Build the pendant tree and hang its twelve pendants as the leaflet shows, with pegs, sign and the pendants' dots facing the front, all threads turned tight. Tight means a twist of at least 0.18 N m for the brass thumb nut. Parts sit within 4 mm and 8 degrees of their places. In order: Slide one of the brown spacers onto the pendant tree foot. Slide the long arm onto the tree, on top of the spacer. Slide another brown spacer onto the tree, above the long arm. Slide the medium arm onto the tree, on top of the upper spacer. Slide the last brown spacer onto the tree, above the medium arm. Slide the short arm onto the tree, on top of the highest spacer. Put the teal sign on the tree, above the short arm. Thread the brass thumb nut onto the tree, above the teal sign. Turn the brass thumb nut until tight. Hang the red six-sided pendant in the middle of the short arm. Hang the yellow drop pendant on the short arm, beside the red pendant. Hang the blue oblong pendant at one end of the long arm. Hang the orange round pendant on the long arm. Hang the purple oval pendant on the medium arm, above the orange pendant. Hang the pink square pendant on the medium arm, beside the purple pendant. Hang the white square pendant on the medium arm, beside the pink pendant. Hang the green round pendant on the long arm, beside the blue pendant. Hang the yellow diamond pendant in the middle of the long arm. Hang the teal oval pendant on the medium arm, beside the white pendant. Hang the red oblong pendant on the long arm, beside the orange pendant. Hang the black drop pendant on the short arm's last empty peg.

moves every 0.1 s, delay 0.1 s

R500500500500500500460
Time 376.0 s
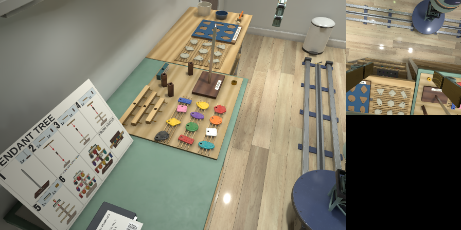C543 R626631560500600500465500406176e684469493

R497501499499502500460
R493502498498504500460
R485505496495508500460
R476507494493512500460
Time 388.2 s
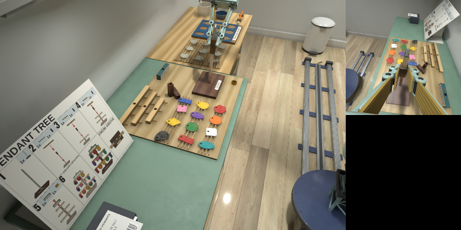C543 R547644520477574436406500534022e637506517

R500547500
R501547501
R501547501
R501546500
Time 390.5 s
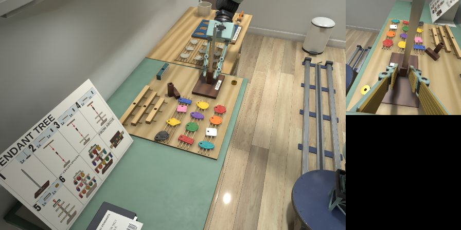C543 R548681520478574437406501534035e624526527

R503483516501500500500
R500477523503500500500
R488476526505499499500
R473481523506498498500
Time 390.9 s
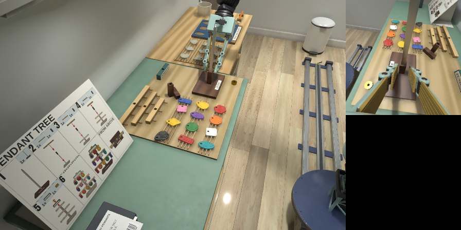C543 R548674528477576439406500535035e628523527

R457489512506498497500
R447496500506499498500
R442502487505500499500
R442504480505501500500
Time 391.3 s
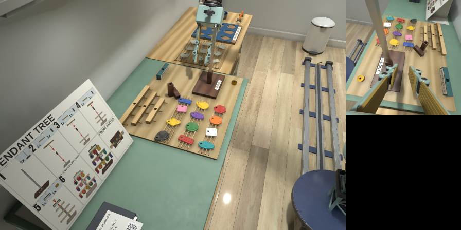C543 R530670532482582445405501532035e618529522

R444504475504501501500
R444504472503501501500
R446505470503501501500
R446505469503501501500
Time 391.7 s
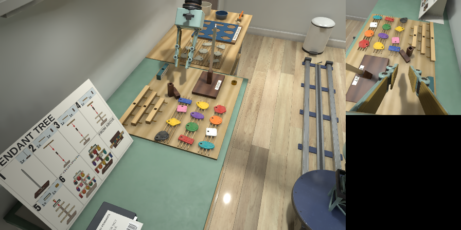C543 R508671522484584449405502532035e606538513

R448506467
R447508467502502502500
R449509466502502502500
R449509467502502502500
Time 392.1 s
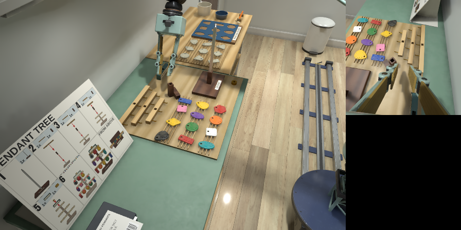C543 R487673510485586452405502532035e594550504

R451512468502502501500
R455514470502502501500
R466513475502502502500
R478511483501502502500
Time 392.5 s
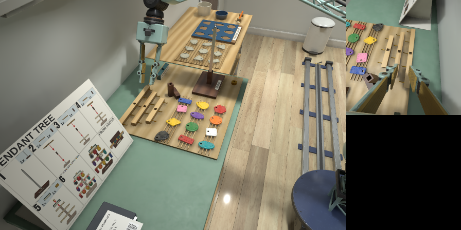C543 R468677498486588455406502533035e584566495

R490506492
hold
hold
hold
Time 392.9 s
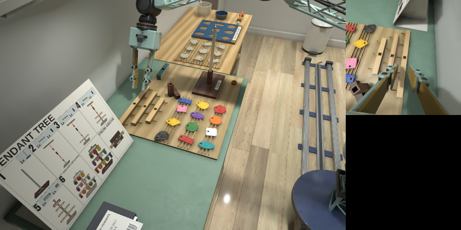C543 R464680495484588456406501535035e583567494

R498505497
R498510495
R496519491
R496523489
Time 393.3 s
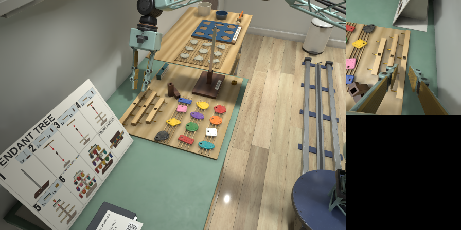C543 R464682493484588456406500535035e582569493

R495523489
R497519491
R498512494
R499506496
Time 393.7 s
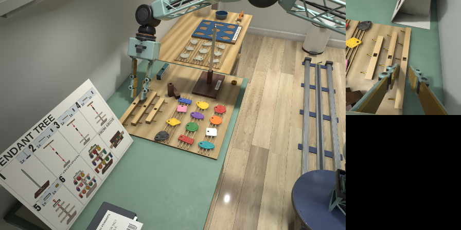C543 R462691489484588456406500535035e580574492

hold
hold
hold
R500500500500500500478
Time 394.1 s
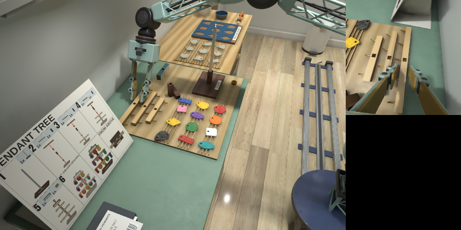C543 R462692489484588456406500535035e580574491

hold
hold
hold
hold
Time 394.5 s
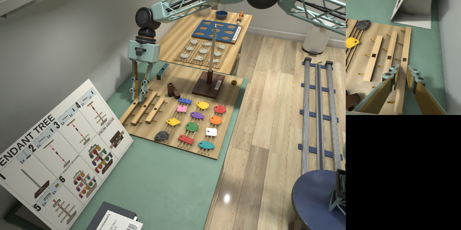C543 R462692488484588456406500535021e580574491

hold
R500497501
R500492501500500500490
R503481501
R508471502501501501500
R518463507
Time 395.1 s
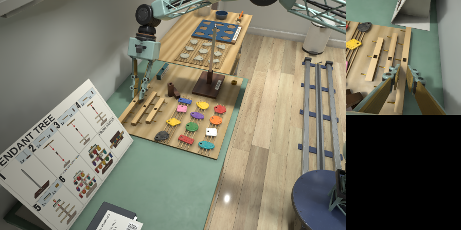C543 R463685489483588456407499535021e582567491

R528460511500500501500
R536461514500500500500
R539461516500500500500
R540462518
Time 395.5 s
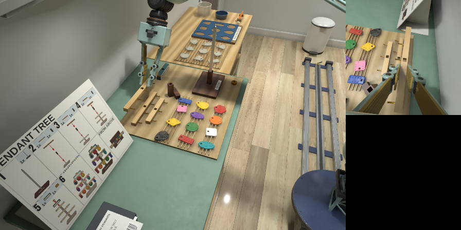C543 R476670494479588457407496537021e594543493

R540463518
R539463518
R539461518499499498500
R538460519
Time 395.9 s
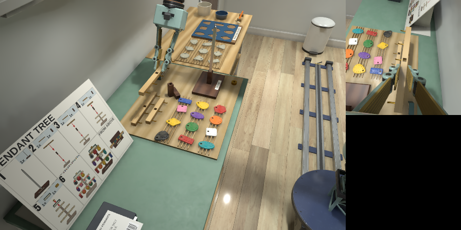C543 R492654502478588457407495537021e606525496

R537461519
R536461519
R536460519
R536459519
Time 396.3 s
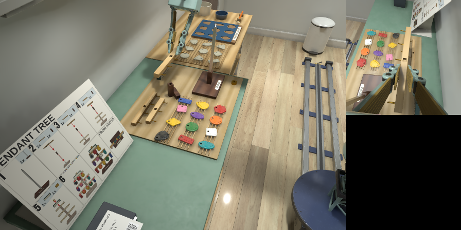C543 R508638509478588457407495538021e620510498

R536460519
R536461519
R537460519
R538461519
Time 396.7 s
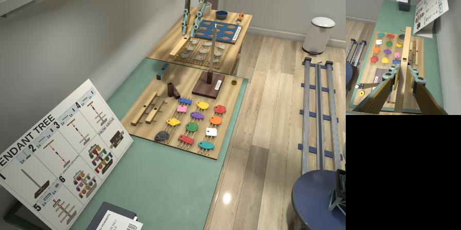C543 R523622517478588457407495537021e633498499

R539463518
R541466518500498498500
R543469517500498497500
R541479514499498496500
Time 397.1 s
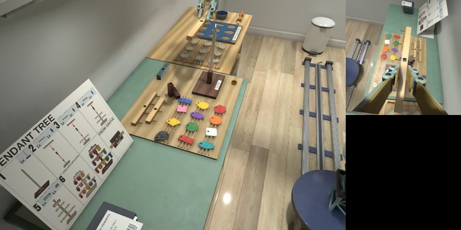C543 R539608524479588457407496537021e647488498

R536489511
R523499507499499496500
R513503504
R504504502
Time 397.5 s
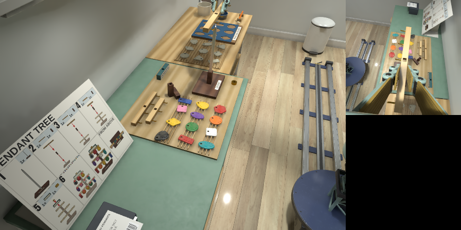C543 R550605527482588456407499536021e653485499

R501503500500499499500
hold
hold
R499501501
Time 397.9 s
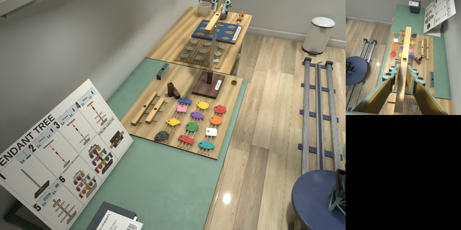C543 R551606527483588456406500535021e652486499

R499503501
R499507500500499500500
R499510500
R499512500
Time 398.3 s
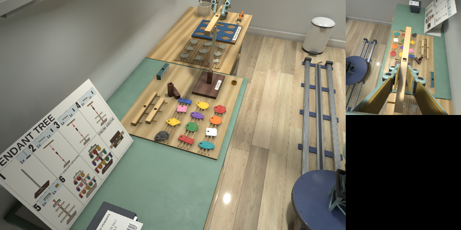C543 R550608527484588456406500535021e651487500

R499513500
R500513500
R500513500
R500511500
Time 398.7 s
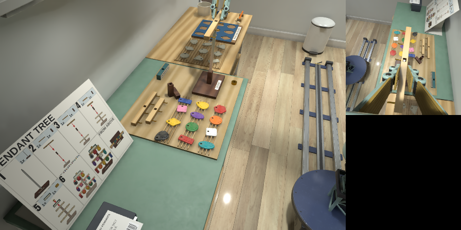C543 R550614527484588456406500534021e649488501

R500510500
R500514500
R500521500
R500531500
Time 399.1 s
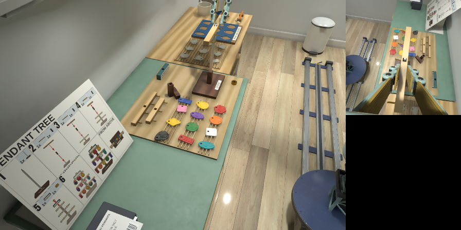C543 R550620527484588456406500534021e647490502

R500540500
R500545501
R500546500
R500545500
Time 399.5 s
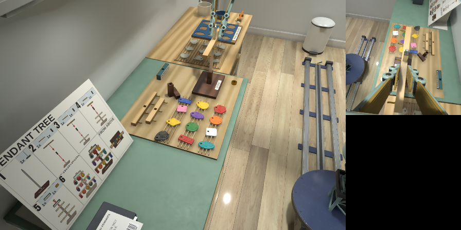C543 R550637527484588455406500534021e642496507

R500545500
R500546500
R500545500
R500542500
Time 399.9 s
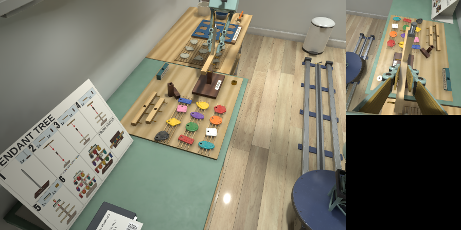C543 R550656527483588456406500535021e635504512

R500537501
R500527500
R500517500
R500508500
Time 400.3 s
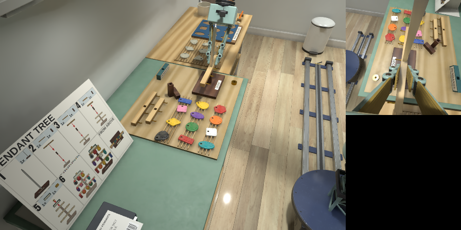C543 R550668527483588456406499535021e631510515

R500506500
hold
hold
R500500500
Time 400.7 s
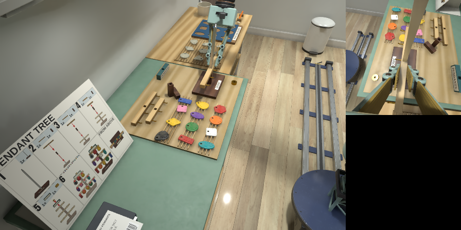C543 R550669527483588455406500535021e630511516

hold
hold
hold
R500500500499500500515
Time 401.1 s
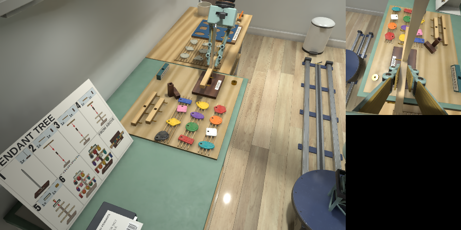C543 R550669527484588456406500535021e630510515

hold
R500500500500500500500
hold
hold
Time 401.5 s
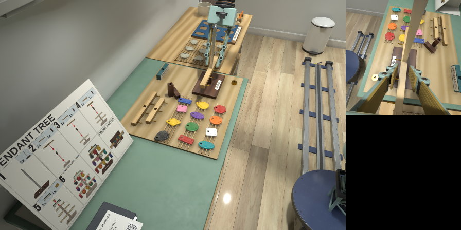C543 R550669527484588455406500535036e630511515

hold
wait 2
R501498502
R501494505
R497485509500497500500
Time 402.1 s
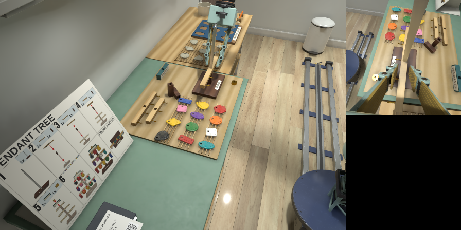C543 R550668528484588456406500535036e631510516

R491479511500493500506
R477479509500488500500
R464484505500485500500
R452493497500482500500
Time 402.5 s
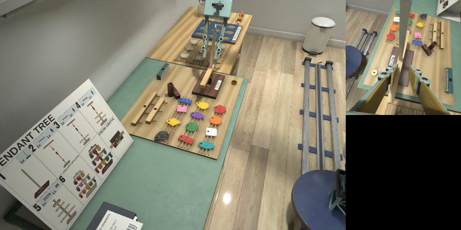C543 R542660532490588454402500521042e627514516

R448500490499481500500
R447506482499481500500
R448510477499481501500
R450512472499482502500
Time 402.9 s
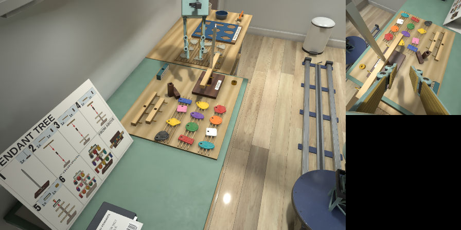C543 R521661526505588453400501493042e609534513

R452514470499483501500
R455516468499483501500
R458519468498483501500
R465520471498483501500
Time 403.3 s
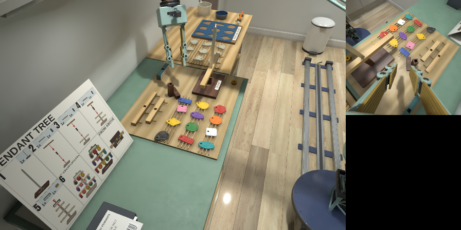C543 R503666514517587454405501468042e591557505

R472521475498484501500
R483517481498487501500
R491513488498491501500
R497507495499496500500
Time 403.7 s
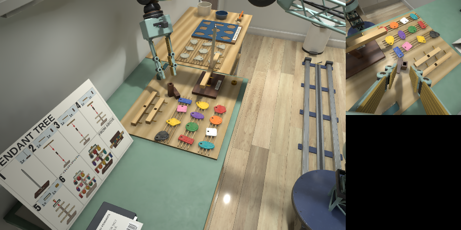C543 R495673506525587457413501450042e582578500

hold
hold
hold
R501505497
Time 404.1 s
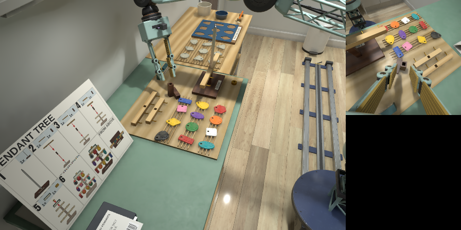C543 R495673506526587457414501450042e581580500

R503510494499501500500
R505517491499502500500
R506522490
R506521489500501501500
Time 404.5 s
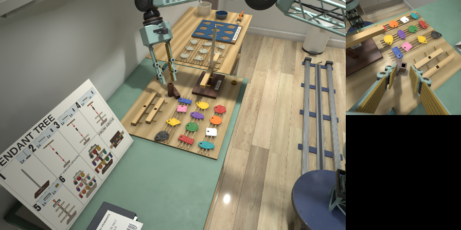C543 R497680503525586456413500451042e582577499

R505518491
R504510494
R502506497
R500502499
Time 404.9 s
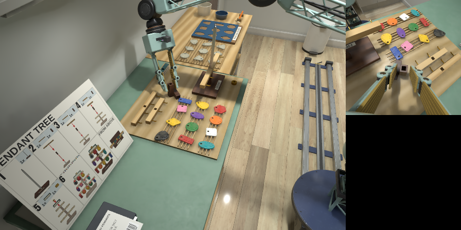C543 R498685500524586456413500451042e582574498

hold
hold
hold
R500500500500500500472
hold
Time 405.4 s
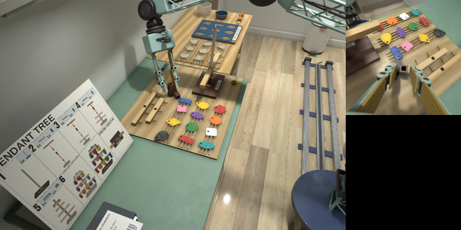C543 R498685500524586456413500451040e582574498

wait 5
R500500500500500500490
hold
hold
hold
hold
R500497500
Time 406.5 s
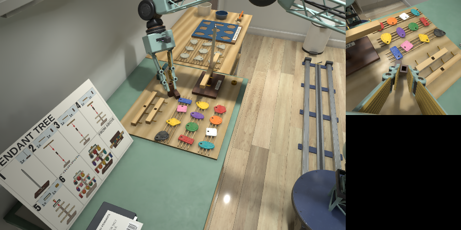C543 R498685500524586456413500451021e582574498

R500492500500501500500
R501482500500502500500
R503473500500505501500
R507464501500509502500
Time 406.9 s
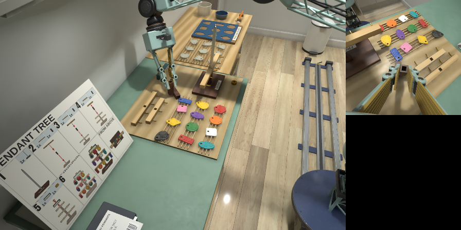C543 R499679500522586455411499454021e584568498

R512459502500513502500
R518456505500515502500
R523455506499516502500
R526454506499516502500
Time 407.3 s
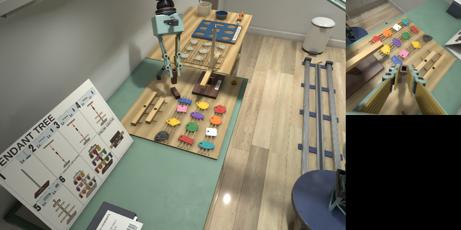C543 R505662501510587451404496474021e597542499

R528452507499515501500
R528451508500513500500
R528450509499512499500
R527451510499511499500
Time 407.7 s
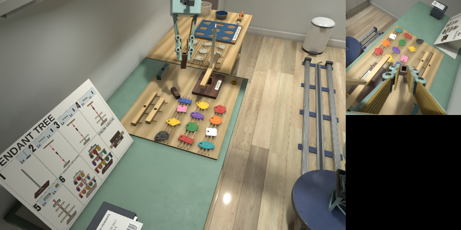C543 R517642504497587450400493494021e614517499

R525450510499511499500
R524449511499511499500
R524449512499510499500
R524451513498510498500
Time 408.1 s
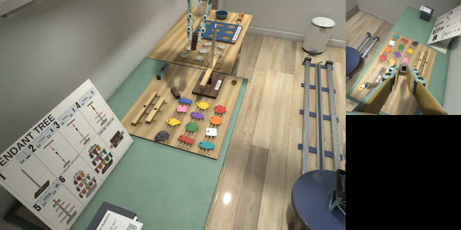C543 R527622508488586451401492511021e631500497

R524451514498510498500
R526453515499510498500
R529456516499510497500
R529467516499509496500
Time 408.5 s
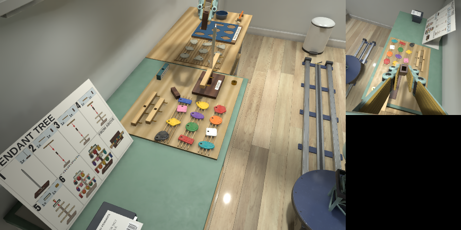C543 R538603514482586452404494527021e646488495

R528479515499508495500
R520493510499505495500
R512501506500503496500
R504505502
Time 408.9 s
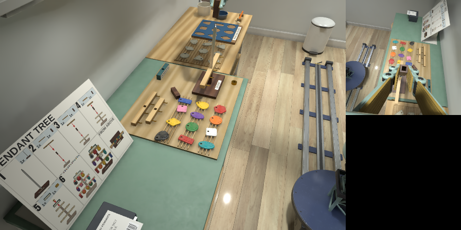C543 R547597519481586453407499536021e653483495

hold
hold
hold
hold
